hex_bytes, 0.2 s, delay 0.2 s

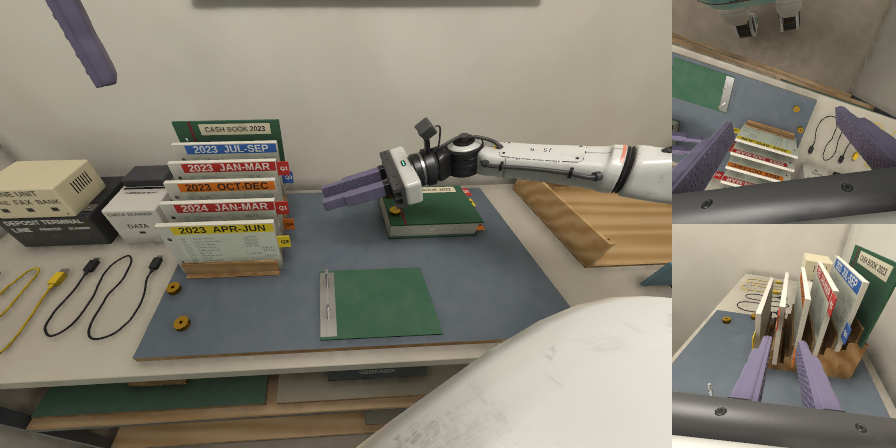R -14 319 415, -95 31 -6, -6 1 100, 31. L -203 36 145, 0 100 0, -87 0 -50, 128. Base. Head -30 43. Camera 494, 0 69 73, 100 0 0

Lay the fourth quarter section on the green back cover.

78186894B8088E97FDCB5800800800800800800000800800800800800
